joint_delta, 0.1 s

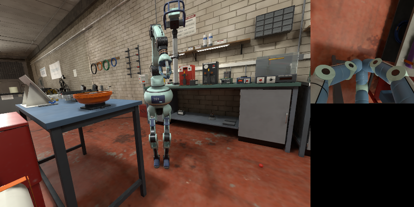R joints -9 15 105 1 30 54, 536 91 1030, 36 9 -93, 65 -73 19, 0, tips 0 -8 147, 6 3 147, -7 3 147. Torso joints 273. Base. Camera 1373 63 1008, -98 -7 -18, -6 100 -7

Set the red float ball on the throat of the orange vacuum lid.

R501501499504500496500t500503498i495498497m505497497 B491531529
